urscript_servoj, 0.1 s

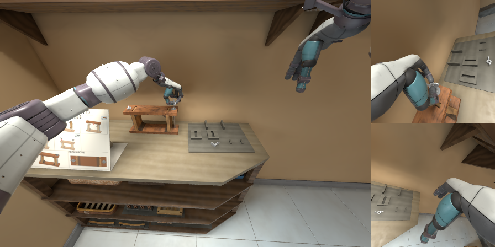R joints 109 41 -41 107 56 -115 52, 738 -227 423, 0 0 -100, 98 -17 0, 119, tips 21 -14 152, 30 130 154, 6 130 155. L joints 108 50 -67 86 81 -67 2, 872 266 208, 0 -1 -100, -85 53 -1, 5, tips 24 -39 133, 27 -73 136, 9 -55 79. Torso joints 417. Camera 228 24 546, 79 21 -58, 26 -97 0
servoj([1.9065, 0.7134, -0.7165, 1.8682, 0.9751, -2.0124, 0.9061]) # right
rq_move(0) # right
set_thumb([0.021, -0.014, 0.152]) # right
set_index([0.030, 0.130, 0.154]) # right
set_middle([0.006, 0.130, 0.155]) # right
servoj([1.8797, 0.8674, -1.1659, 1.4994, 1.4053, -1.1621, 0.0356]) # left
rq_move(245) # left
set_thumb([0.024, -0.039, 0.133]) # left
set_index([0.027, -0.073, 0.136]) # left
set_middle([0.009, -0.055, 0.079]) # left
set_torso([0.417])

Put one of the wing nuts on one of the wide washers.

servoj([1.8775, 0.8712, -1.1629, 1.4870, 1.4132, -1.1689, 0.0041]) # left
rq_move(255) # left
set_thumb([0.025, -0.046, 0.131]) # left
set_index([0.028, -0.064, 0.131]) # left
